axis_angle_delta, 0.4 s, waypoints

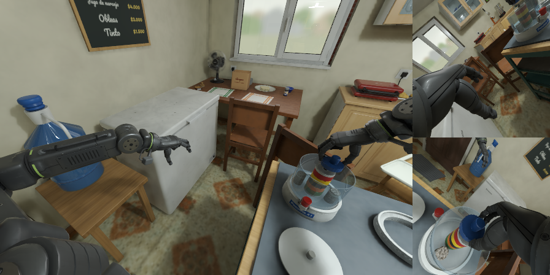R 632 -126 220, 0 0 -100, 0 100 0, 42, tips 13 11 105, 20 68 105, 5 61 105, -8 36 47, -18 35 43. L 458 350 159, 28 -12 -95, -87 39 -30, 72, tips 12 3 104, 20 -81 105, 5 -82 105, -9 -34 55, -18 -33 50. Base. Head 30 35. Camera 130 45 557, 71 40 -58, 50 -87 0

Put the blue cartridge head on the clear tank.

right position: 0.0 0.0 -0.1; gripper: 2.7; thumb: 0.4 2.9 -0.7; index: -0.2 -2.1 -0.5; middle: 0.0 -0.6 -0.2; ring: 0.0 0.0 0.0; little: 0.1 -0.1 0.1
left position: 0.0 0.0 0.0; rotation: 0.99 -0.14 0.07 0.4; thumb: 0.0 0.0 0.0; index: 0.0 0.0 0.0; middle: 0.0 -0.1 0.0; ring: 0.0 0.0 -0.1; little: 0.0 0.0 0.0
head: -0.1 0.0
